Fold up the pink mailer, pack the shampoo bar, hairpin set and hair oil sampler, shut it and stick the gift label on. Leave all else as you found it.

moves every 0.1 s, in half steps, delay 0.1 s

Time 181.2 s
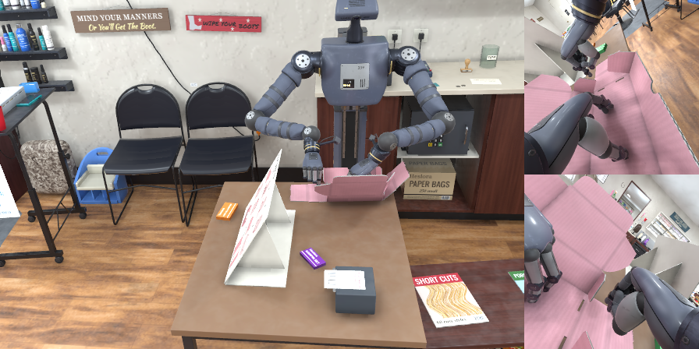C530 R535745648503595470497470405000t521544580i518546624m506543575r490540567l478538560e472707742 L579755656500600499598500520079t515500625i523404626m506408625r490459565l479460559e671710699

R463480528512482483500
R461480528512482483500i500502501
R463482528512482481500
R468484521512486483500
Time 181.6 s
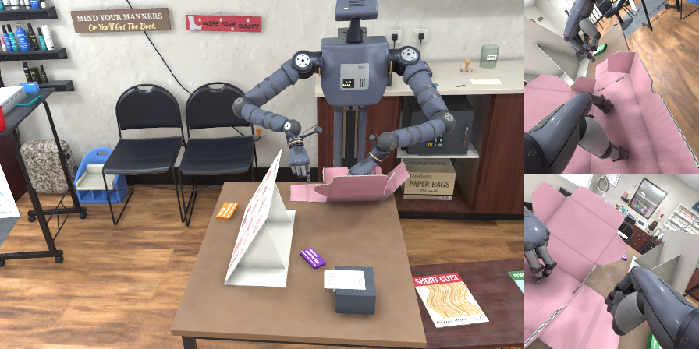C530 R527740656519596480506478403000t521544580i518547624m506543575r490540567l478538560e462693751 L579755656500600499598500520079t515500625i523404626m506408625r490459565l479461559e671710699

R475490514509490489500
R487496507505494493500
hold
hold
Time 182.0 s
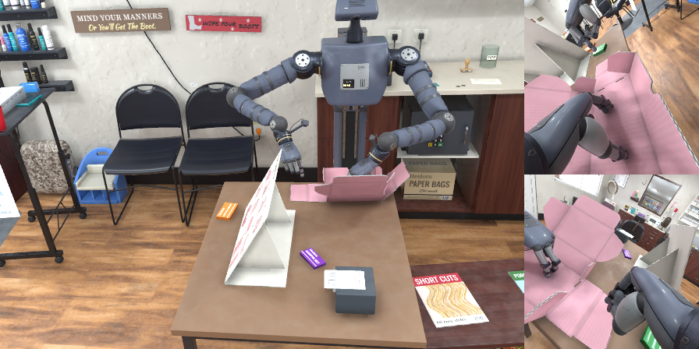C530 R523738660528595486511483402000t521544580i518548625m506543575r490540567l478538560e459688754 L579755656500600499598500520079t515500625i523404626m506408625r490459565l479461559e671710699

R502502496
hold
hold
R502502496
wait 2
R500500496
Rt499500508i498509502
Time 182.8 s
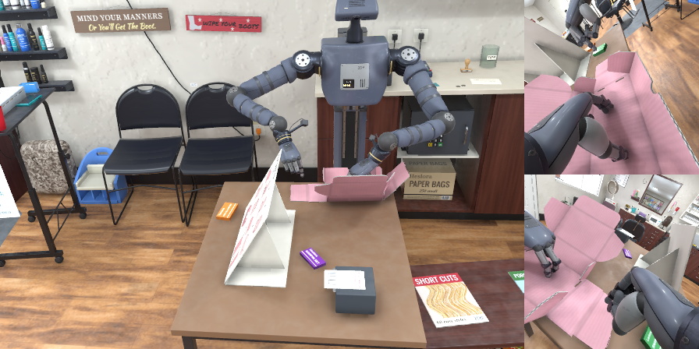C530 R523738660528595486511483402000t521544580i518548625m506543575r490540567l478538560e459688754 L579755656500600499598500520079t515500625i523404626m506408625r490459565l479461559e671710699

Rt498491529i497527504
Rt495467543i497546502
Rt495449533i499547498l501501500
Rt496455515i500535495
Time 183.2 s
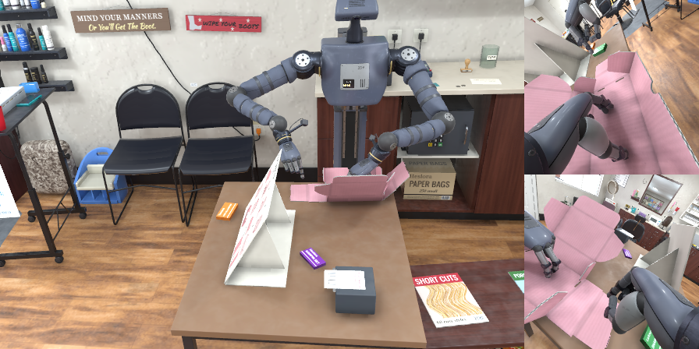C530 R523737660528595486511483402020t518527618i515580629m506543575r490540567l478538560e459688754 L579755656500600499598500520079t515500625i523404626m506408625r490459565l479461559e671710699

Rt499472500
Rt500488498
hold
hold
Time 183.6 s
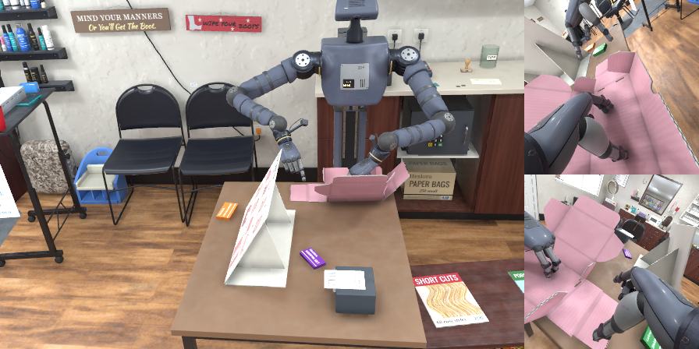C530 R523737660528595486511483402070t515489623i515603624m506543575r490540567l478539560e459688754 L579755656500600499598500520079t515500625i523404626m506408625r490459565l479461559e671710699

R505504491505500485500
R511504489507502471500
R511502487509504465500
R511502487509504465500
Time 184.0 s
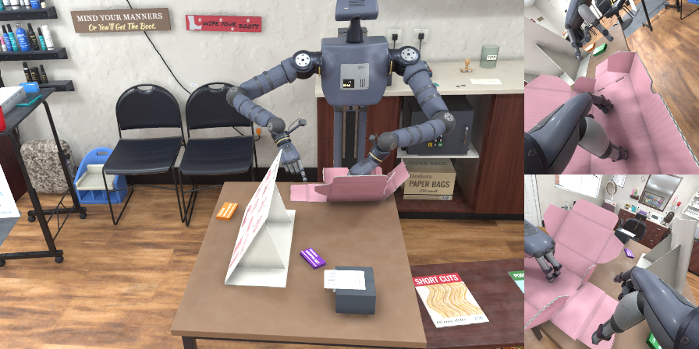C530 R525737659541591489508485401071t515488623i515604624m506543575r490540567l478539560e459688754 L579755656500600499598500520079t515500625i523404626m506408625r490459565l479461559e671710699

R511502487507502465500
R511504487509502465500
R511504487509504465500
R513504487509504465500
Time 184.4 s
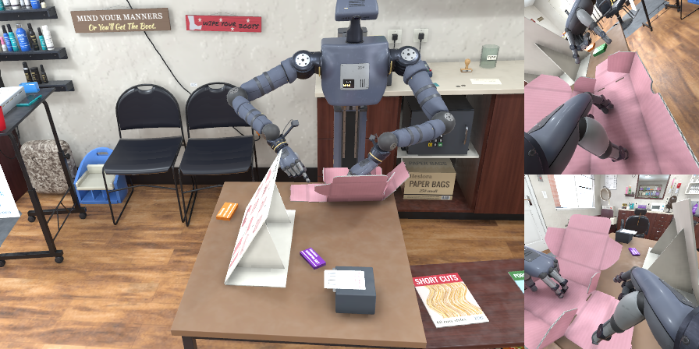C530 R528737656563577493502489401071t515488623i515604624m506543575r490540567l478539560e460690753 L579755656500600499598500520079t515500625i523404626m506408625r490459565l479461559e671710699

R513504487508504463500
R513504487508504463500
R513506487509504465500
R513506487509502465500
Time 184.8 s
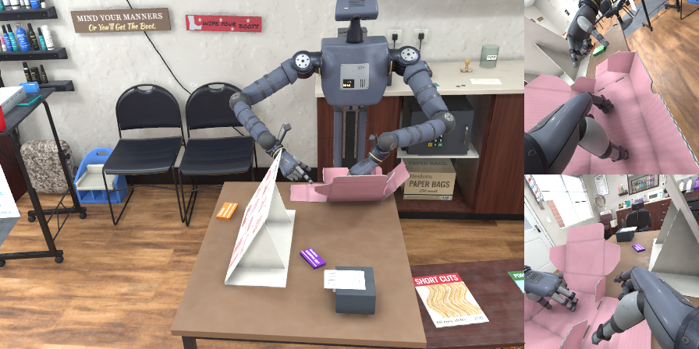C530 R531736654582557495497495400071t515488623i515604624m506543575r490540567l478539560e463698753 L579755656500600499598500520079t515500625i523404626m506408625r490459565l479461559e671710699

R515506488509502465500
R515504488509504465500
R515504488509504465500e528542501
R515506486509504465500e532542499
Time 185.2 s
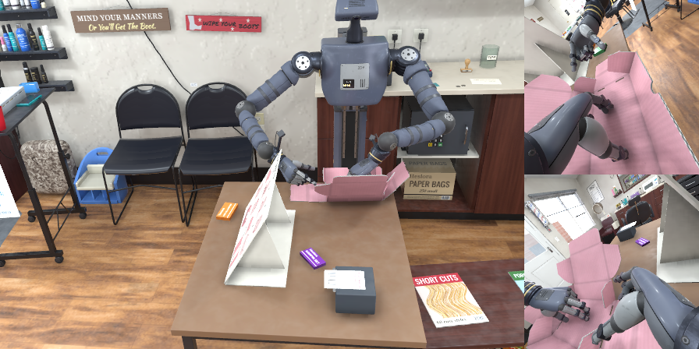C530 R535736652594534496494503400071t515488623i515604624m506543575r490540567l478539560e470709754 L579755656500600499598500520079t515500625i523404626m506408625r490459565l479461559e671710699

R521508484509504465500e536544494
R530510483511502467500
R546518477516502478500
R554526475521502488500
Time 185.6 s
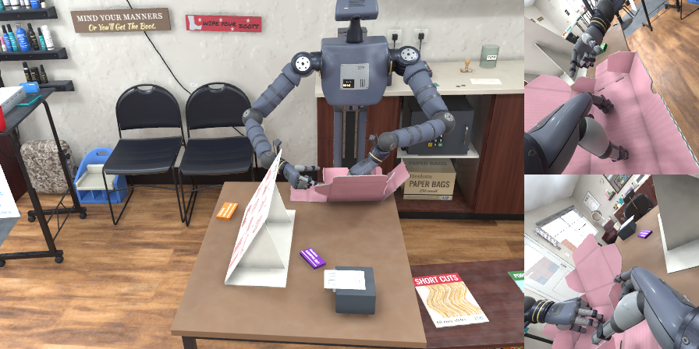C530 R540737649599510495494512401071t515488623i515604624m506543575r490540567l478539560e477717751 L579755656500600499598500520079t515500625i523404626m506408625r490459565l479461559e671710699

R537522484
R514514501
R502510520498500502500
R501506530i498502499
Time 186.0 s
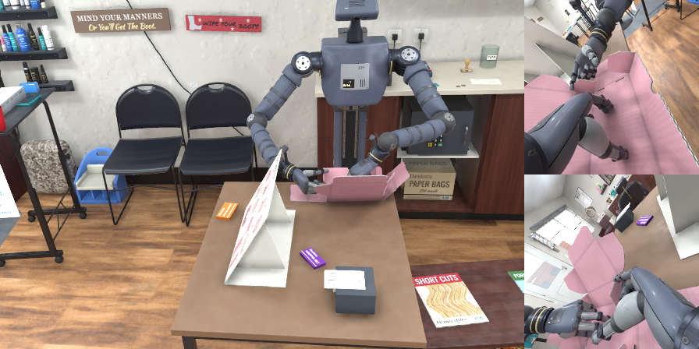C530 R547739648600506495494518402071t515488623i517605624m506543575r490540567l478539560e479718750 L579755656500600499598500520079t515500625i523404626m506408625r490459565l479461559e671710699

R501506534500500500500
R504508536
R501510534506500501500i496501499
R501512530510500501500
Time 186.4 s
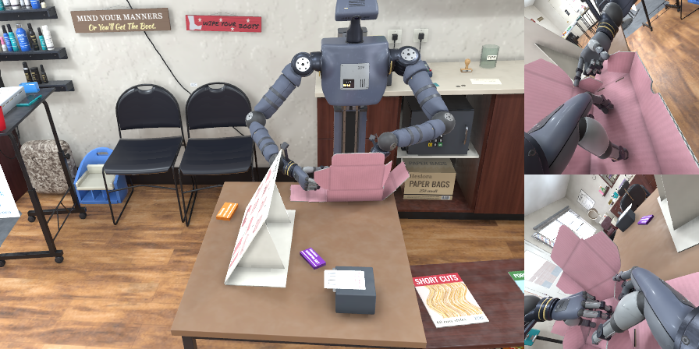C530 R548739656600507495494517402072t515488623i518606624m506543575r490540567l478539560e476718757 L579755656500600499598500520079t515500625i523404626m506408625r490459565l479461559e671710699

R500512518i495502499
hold
Ri494502498
R500510498
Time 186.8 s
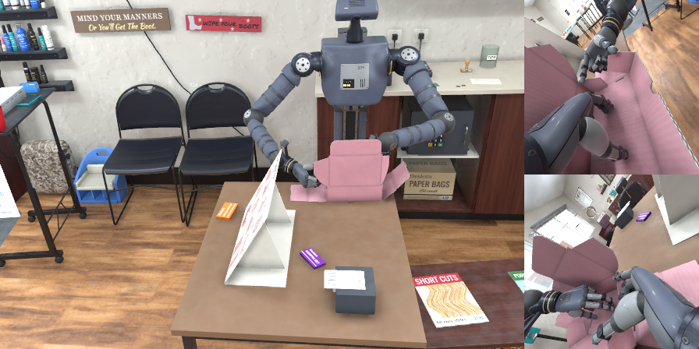C530 R548740659600507495494519402071t515488623i519605624m506543575r490540567l478539560e475717759 L579755656500600499598500520079t515500625i523404626m506408625r490459565l479461559e671710699

Ri493502498
hold
Ri492502499
Ri492502498
Ri491502498
Ri491501498
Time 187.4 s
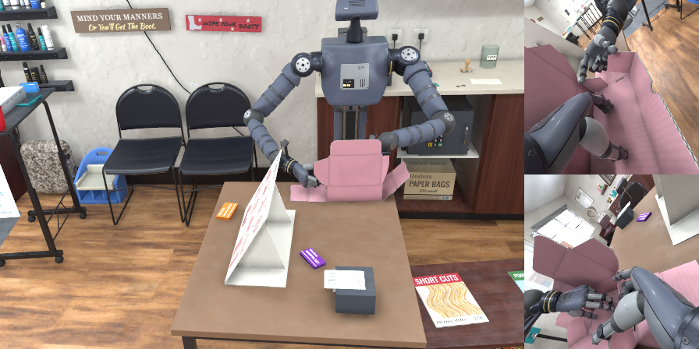C530 R548739659600507495494518402072t515488623i517605624m506543575r490540567l478539560e475717759 L579755656500600499598500520079t515500625i523404626m506408625r490459565l479461559e671710699

Ri491502498
Ri491501498
Ri491501498 L508506501t500491500i500506500m500502500
Ri491499498 L508466501t501476499i500513501m500509500r500500498l500500498
Ri491499499 L499428508498500502500t502462495i499520500m500518499r500500497
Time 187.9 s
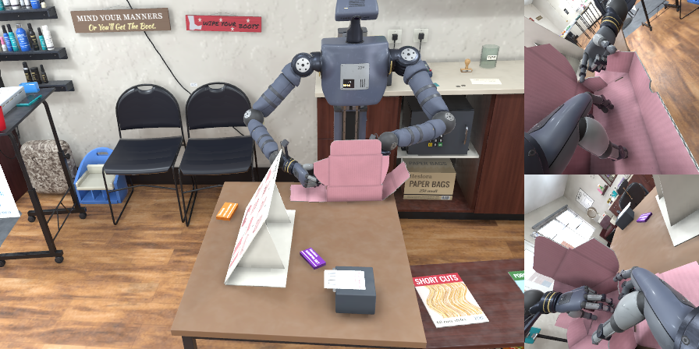C530 R548739659600507495494518402071t515488623i516603624m506543575r490540567l478539560e475718759 L580752656501600500598499519065t515490625i523410626m506410625r490459564l479460558e673709698

Ri491499499 L486414523490502503500t503463491i499520498m500519497l501500497
Ri492498499 L478436546480502502500t499507500i501496499m500501501r500501503l500500503
Ri492496500 L470466565472504503500i501497500m500499502
Ri493496500 L465486578470504505500t498521504i501498500m500499502r500500502l500500502
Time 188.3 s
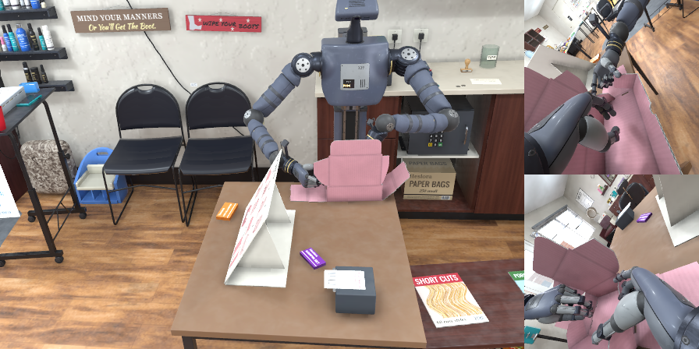C530 R548739659600507495494518402070t515488623i515601624m506543575r490540567l478539560e475717759 L576738665498599486598504517041t515476624i524419626m506420625r490460565l479461559e675707698

Ri493495500 L475494553480502504500t500509501i500503500m500501500r500500501l500500501
Ri493496500 Lt500503500
R498514502i494496500
R500502498500500500500 L500502498500500500500
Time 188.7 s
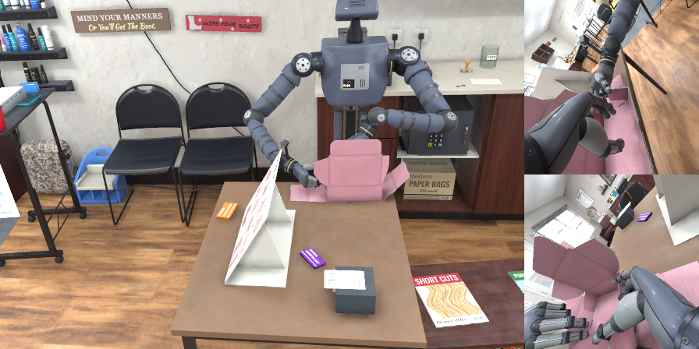C530 R548739659600507495494518402067t515488623i514597626m506543575r490540567l478539560e475717758 L573737672496597477598507516048t515484624i524422626m506422625r490460566l478461560e675709700

hold
L500500500
Ri498499500
Ri499499500
hold
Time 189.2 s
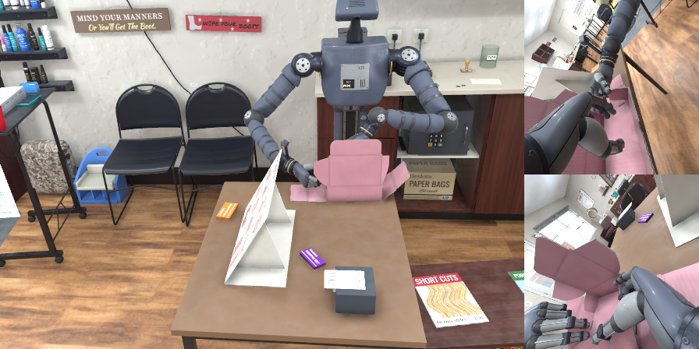C530 R548739658600506495494518402066t515488623i512595626m506543575r490540567l478539560e476718759 L573737672496597477598508516048t515485624i524422626m506422625r490460566l478461560e675709700

Ri500499500
L498500504
R498510502506500501500i501500500 L488498523490502501500
R496514504510500501500 L476496545480502504500
L470498563472502503500
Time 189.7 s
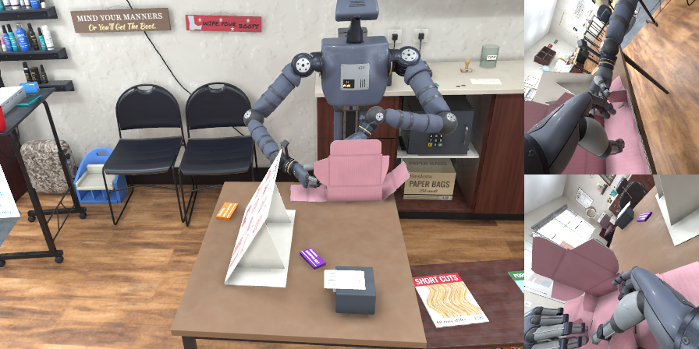C530 R548740658600506495494520402066t515488623i516595626m506543575r490540567l478539560e475717758 L570737677495595470598510515048t515485624i524422626m506422625r490460566l478461560e673712701

L472502567468502501500
Ri497500500 L480514558466500501500
L490530545468498499500
Ri496499500 L497552530472498499500
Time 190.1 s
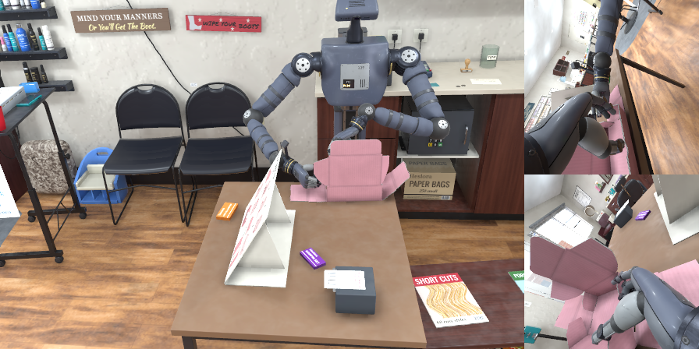C530 R548740659600506495494521402067t515488623i517596626m506543575r490540567l478539560e475717758 L566739689494585447598514512048t515485624i524422626m506422625r490460566l478461560e669721708

L499566512476498498500
L499544470486498497500
Ri495500499 L495512432
L496496436e501474470
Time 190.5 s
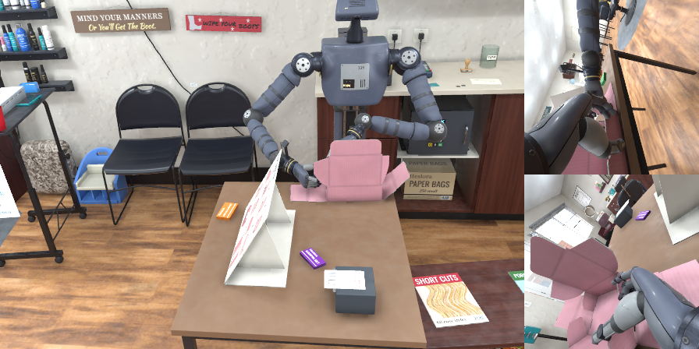C530 R548740659600507495494521402066t515488623i517595626m506543575r490540567l478539560e475717758 L565748683496578438598514511048t515485624i524422626m506422625r490460566l478461560e670724711

Ri495501499 L498494462e502482480
L500496484e501492492
Ri495502499 Le500498498
Ri495501499 Lm500499500
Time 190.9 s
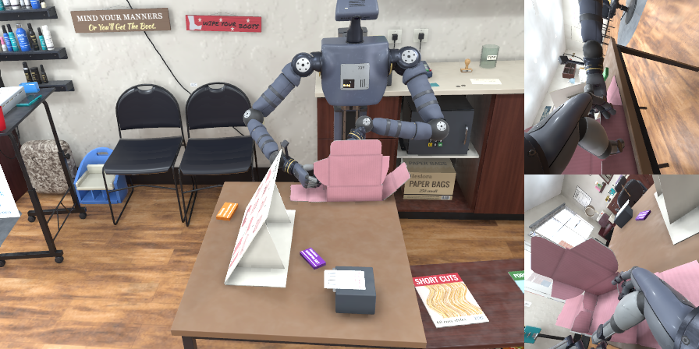C530 R548740659600506495494520402067t515488623i516596626m506543575r490540567l478539560e475717758 L565747679496578438598514511048t515485624i524422626m506422625r490460566l478461560e670721709

Ri495500499
Ri494500499
R498514502496500502500
R498518504486498503500
R498522504482500502500
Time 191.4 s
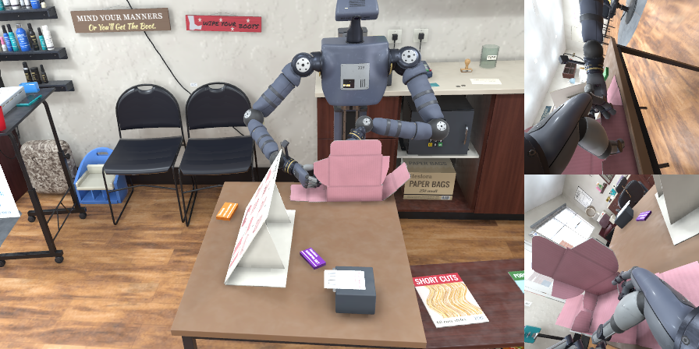C530 R548740659600507495494516401066t515488623i516595626m506543575r490540567l478539560e477720759 L565747679496578438598514511048t515485624i524422626m507422625r490460566l478461560e670721709

R498522502484500502500 Lm499498501
R498520502490500501500
R498518498496500502500t498500500i495500500
R498518498500500502500
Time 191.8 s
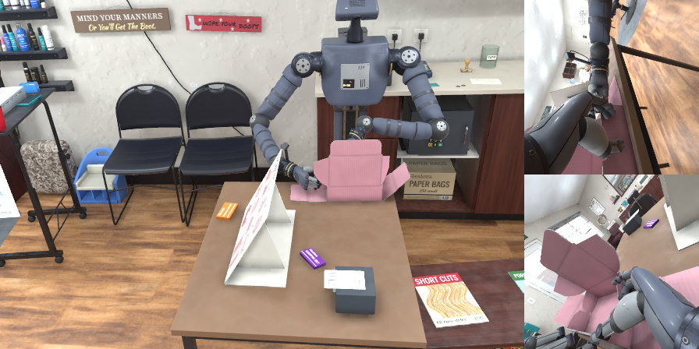C530 R548742659600506495495504400067t519487623i515595626m506543575r490540567l478539560e483725761 L565747679496578438598514511048t515485624i524422626m506422625r490460566l478461560e670721709

Rt494501500i495500499
Rt493501500
Rt491502500i495501499
Ri495502499
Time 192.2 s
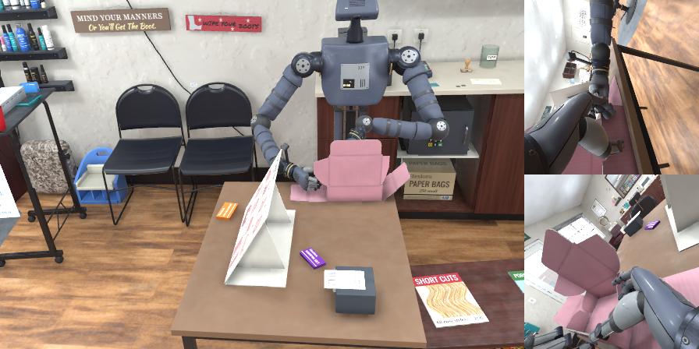C530 R548742659600506495495503400067t520487623i515595626m506543575r490540567l478539560e483725761 L565747679496578438598514511048t515485624i524422626m506422625r490460566l478461560e670721709

Rt490502500 Lm500498500
Rt489502500
Rt488502500i495502499
hold
Rt487502500 L498502496
Ri495502498
Rt486503499i495503498
Rt486503499 L500502496
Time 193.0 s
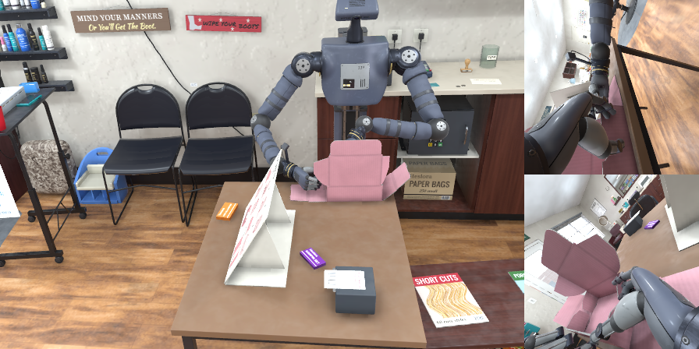C530 R548742659600506495495503400067t518487623i515595626m506543575r490540567l478539560e483725761 L565747679496578438598514511048t515485624i524422626m506422625r490460566l478461560e670721709

Rt485503499
hold
Rt485503499i496502499
hold
Rt484503498i496501499 Lm500499501
Ri496501500
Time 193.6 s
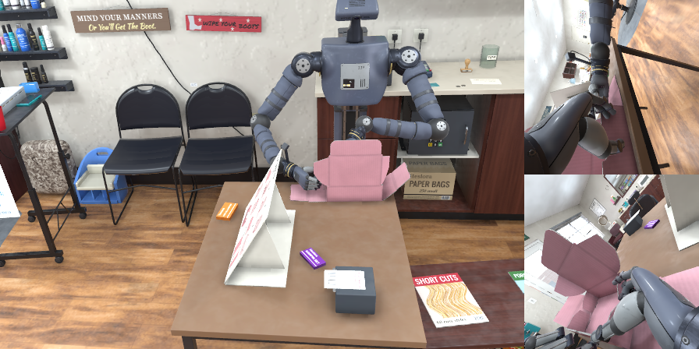C530 R548741659600506495495504400067t517488623i515596626m506543575r490540567l478539560e482724761 L565747679496578438598514511048t515485624i524422626m506421625r490460566l478461560e670721709

Rt484503498
Rt484504499i497500500
Rt482505498i497500499
Rt482506498i497501499
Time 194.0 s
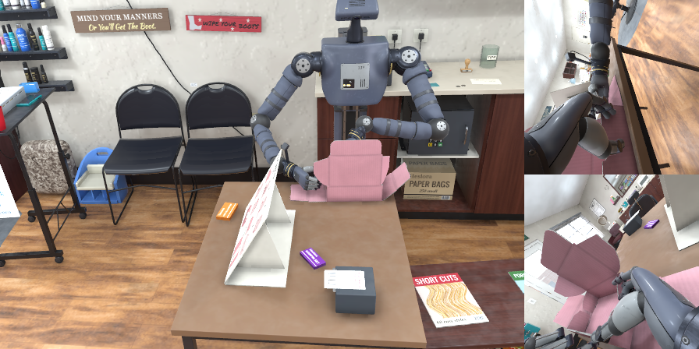C530 R548741659600506495494504400066t517488623i515595626m506543575r490540567l478539560e482724761 L565747679496578438598514511048t515485624i524422626m506421626r490460566l478461560e670721709

Rt482507499i497503499 L502498498500500500500
L515472511
Rt483506499 L532440521
Rt483505499 L549430509506502503500m500501499
